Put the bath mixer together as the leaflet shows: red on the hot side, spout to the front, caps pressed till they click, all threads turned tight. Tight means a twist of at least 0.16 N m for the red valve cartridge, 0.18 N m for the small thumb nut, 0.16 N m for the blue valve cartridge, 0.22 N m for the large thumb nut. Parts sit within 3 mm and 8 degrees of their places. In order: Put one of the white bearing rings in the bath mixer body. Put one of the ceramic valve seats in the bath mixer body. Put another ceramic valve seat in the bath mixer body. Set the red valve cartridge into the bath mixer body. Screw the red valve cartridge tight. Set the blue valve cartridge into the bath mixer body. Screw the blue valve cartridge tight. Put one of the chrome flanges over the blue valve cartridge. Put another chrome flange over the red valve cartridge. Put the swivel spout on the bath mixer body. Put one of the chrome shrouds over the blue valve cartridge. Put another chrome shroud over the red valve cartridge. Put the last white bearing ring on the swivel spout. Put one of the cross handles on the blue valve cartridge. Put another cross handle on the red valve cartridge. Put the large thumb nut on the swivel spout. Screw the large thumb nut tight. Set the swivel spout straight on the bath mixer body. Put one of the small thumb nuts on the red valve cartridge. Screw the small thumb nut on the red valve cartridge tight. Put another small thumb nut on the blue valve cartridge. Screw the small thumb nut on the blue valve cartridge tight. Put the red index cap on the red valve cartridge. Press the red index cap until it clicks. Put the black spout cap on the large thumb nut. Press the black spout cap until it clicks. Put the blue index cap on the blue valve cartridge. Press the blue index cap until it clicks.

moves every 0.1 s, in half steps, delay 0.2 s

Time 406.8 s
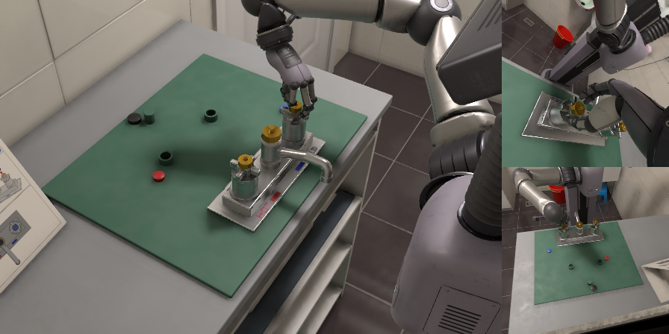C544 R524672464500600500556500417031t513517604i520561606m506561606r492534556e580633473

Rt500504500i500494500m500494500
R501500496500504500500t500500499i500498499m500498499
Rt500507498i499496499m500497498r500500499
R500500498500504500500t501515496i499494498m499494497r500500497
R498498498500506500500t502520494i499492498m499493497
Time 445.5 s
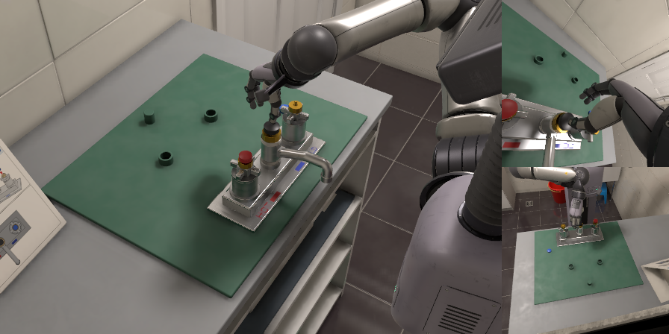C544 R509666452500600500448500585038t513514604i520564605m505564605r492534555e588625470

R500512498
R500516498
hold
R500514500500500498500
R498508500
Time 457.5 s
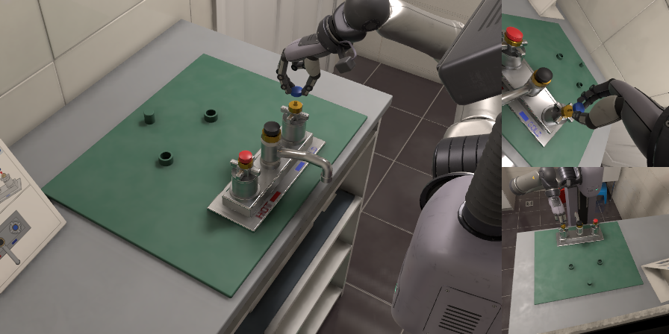C544 R524663465500600500408500540014t513526604i520553605m505552605r492536546e608657473

R499522496
R500520498
R500518498
R500516498
R498510498
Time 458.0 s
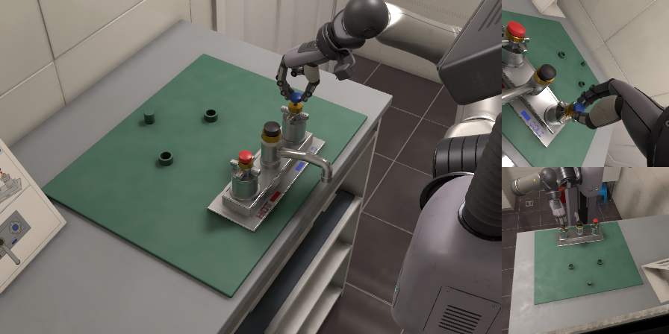C544 R524667465500600500408500540014t513526604i520553605m505552605r492536546e609660473

hold
hold
hold
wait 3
Rt500510498i499495499m500494498
Rt501500500i500499500m500499500
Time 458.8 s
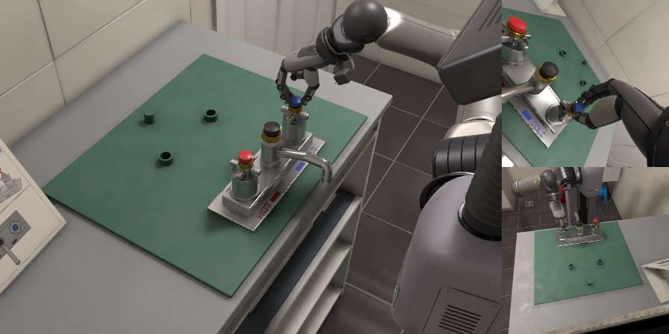C544 R524669465500600500408500540014t512526604i520553605m505552605r492536546e610660473

Rt500499500i500501500m500502500
R500500498t500498500i500503500m500503500
Rt500497500i500504500m500504500
Rt500493500i500508500m500509500r500499502
Ri500506500m500507500r500499504
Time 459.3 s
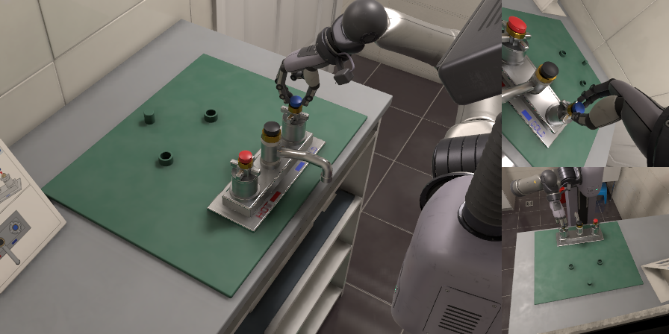C544 R524669464500600500408500540022t512522604i520557605m505556606r492536546e610660473

Rt500495500r500499504
Rr500499505
Rr500499505
R498490500
R496476499r500500503
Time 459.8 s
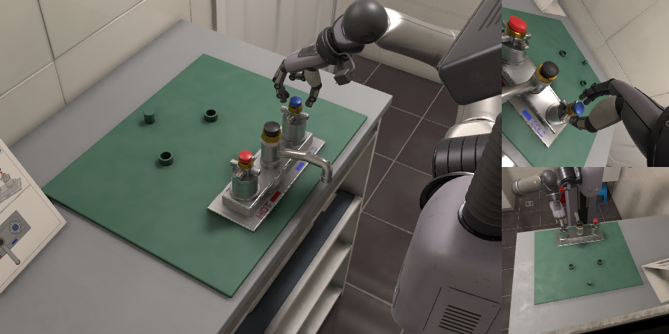C544 R524669464500600500408500540033t512517604i520562605m505563606r492534553e610661473

R487470501
R473476508
R464490512
R469502511
R478510507
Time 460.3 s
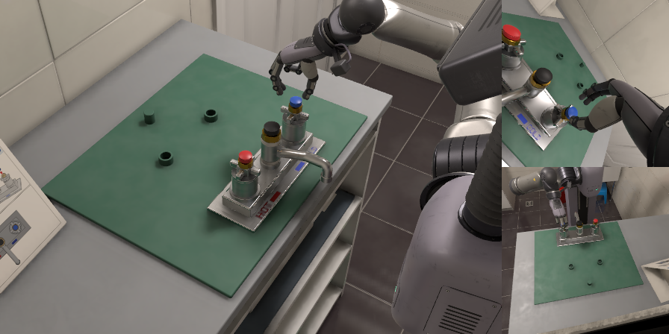C544 R521665466500600500408500540034t512516604i520562605m505563606r492534556e607655474

R489510502
R496510499
R500510498
R500512498
R500514500
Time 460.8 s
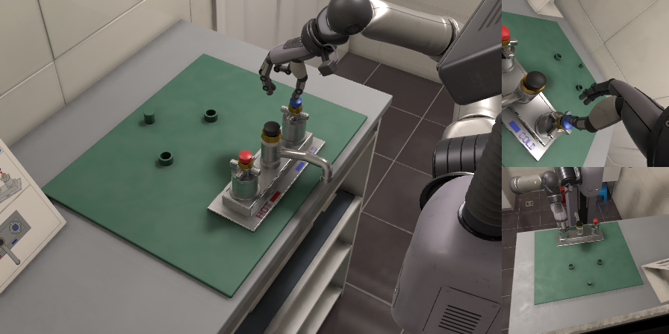C544 R518666467500600500408500540033t512517604i520562605m505563606r492534556e606654474

R498516500
hold
R498508500t500498501
R498496500
R505488497
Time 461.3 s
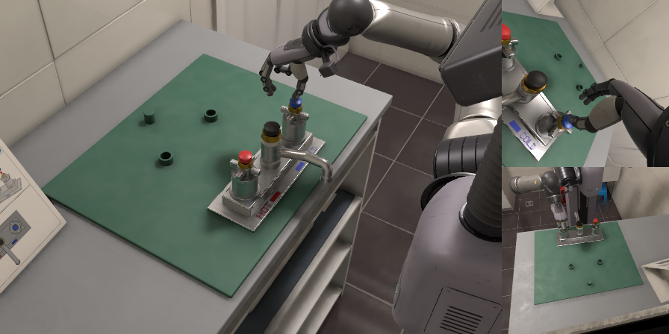C544 R518667467500600500408500540033t512517604i520562605m505563606r492534556e606654474

R519484490
R530490484
R533508483
R524522487t500501499
R512528492
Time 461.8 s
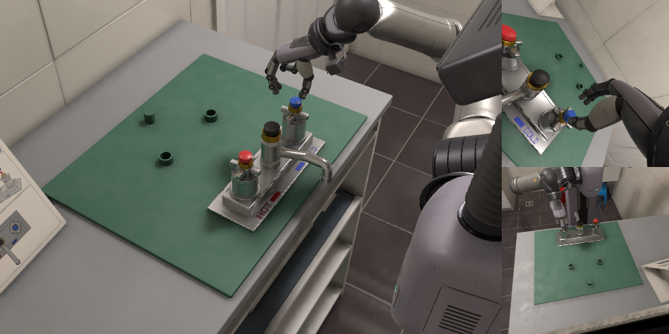C544 R522665465500600500408500540035t512515605i520562605m505563606r492534556e608657473

R505522497
hold
hold
hold
hold
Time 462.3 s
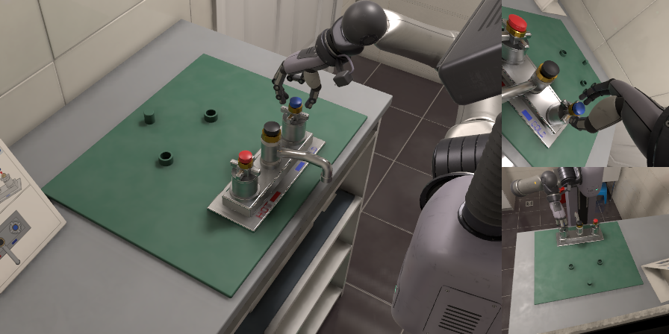C544 R524670465500600500408500540034t513516604i520562605m505563606r492534556e610661473

Rt500507500i500492500m500491499
Rt500511500i500488500m500487499
Rt500511501i500489500
Rt500506500i500494500m500495500
Rt500502499i499498499m500498499
Rt502513495i498493497m500493496r500500498
Rt503522491i498489495m500489494
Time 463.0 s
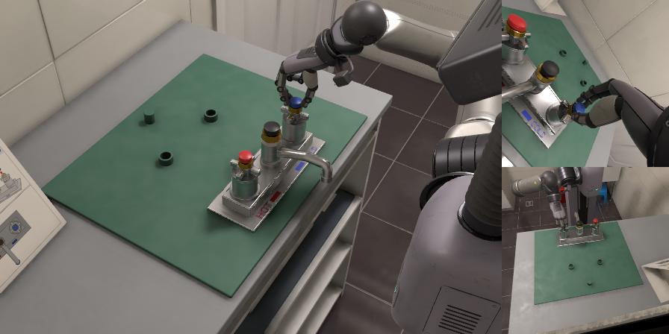C544 R524670465500600500408500540017t512524605i520553606m505553606r492534556e610661473

Rt503524490i498487495m500487494r500500497
R498496498t503524490i498487495
R498492498m499487495r500500498
Rr500500498
Rr500500498
hold
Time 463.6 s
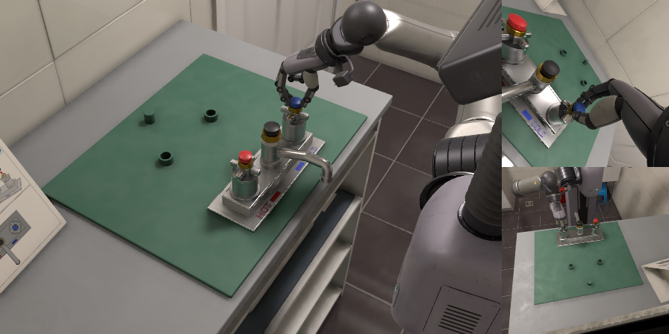C544 R524670465500600500408500540014t513526604i520552605m505552605r492534551e610661473

Rr500500498
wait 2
Rt501513496i499493498m500493497
Rt500501500i500499500m500499500r500500501
Rt500499500i500502500m500502500
Rt500498500i500503500m500503500
Rt500497499i500504499m500504499
R500498498t500493500i500508500m500508500r500500501
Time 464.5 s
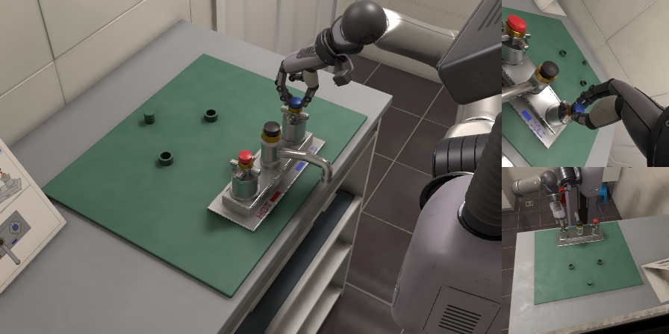C544 R524669465500600500408500540019t513523604i521554605m505554606r492534550e610660473

Rt500485500i500515500m500515500r500500503
Rt500479501i499522501m500522500r500500504
Rt500481500i499519500m500519499r500500504
Rt500488500
Rm500504500
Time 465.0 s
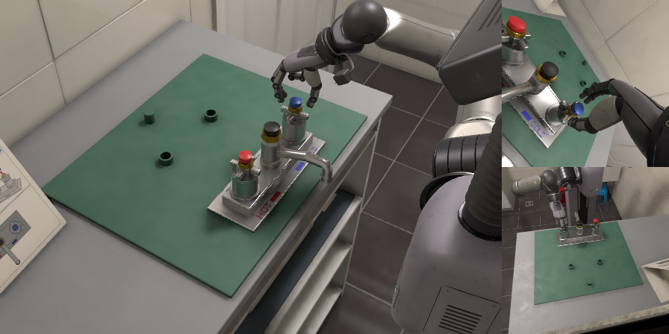C544 R524669465500600500408500540061t512503605i520576606m505576605r492534554e610660473

hold
R498488498
R498468498
R498444500
R500422502
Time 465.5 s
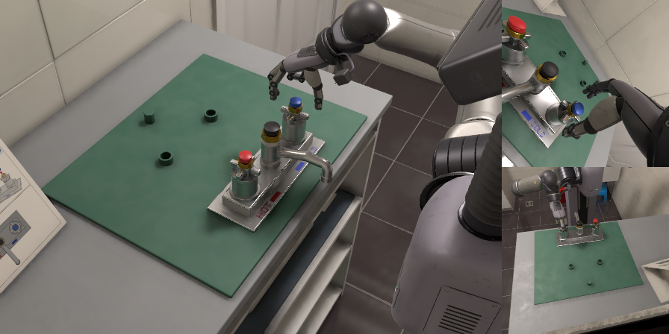C544 R524668465500600500408500540070t512498605i520580605m505580605r492534555e609659473

R500412516
R499416539
R500428562
R500438574
R500450570
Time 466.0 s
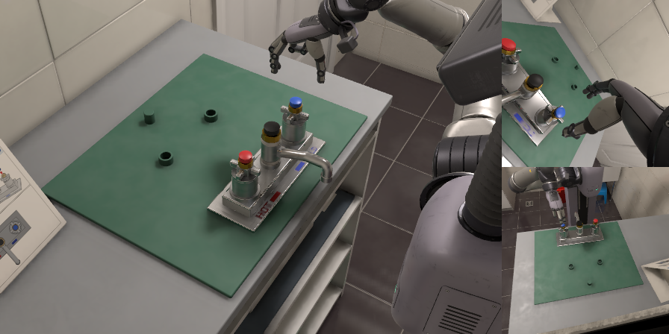C544 R524652469500600500408500540070t512498605i520580605m505580605r492534555e606650474

R500460555
R500474537
R500486518
hold
hold
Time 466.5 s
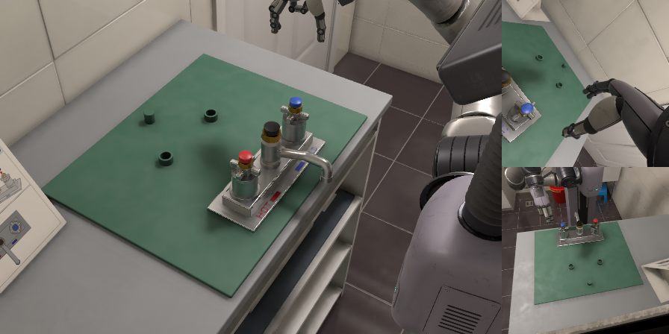C544 R524643482500600499408500540070t512498605i520580605m505580605r492534555e604646474

hold
hold
hold
hold
hold
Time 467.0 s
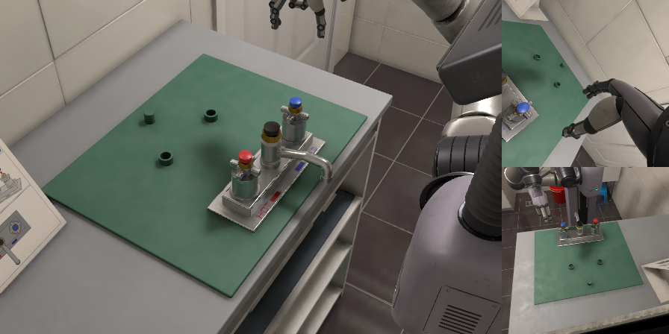C544 R524643482500600500408500540070t512498605i520580605m505580605r492534555e604646474

hold
hold
hold
hold
hold
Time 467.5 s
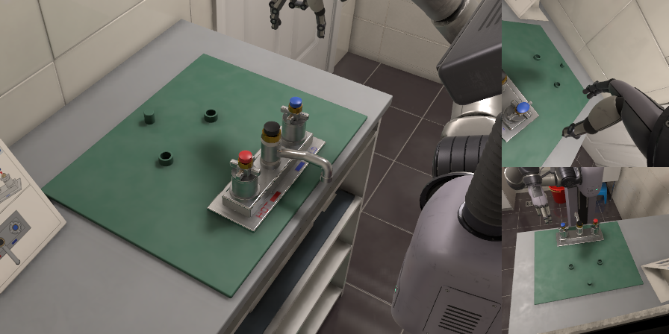C544 R524643482500600500408500540070t512498605i520580605m505580605r492534555e604646474

done
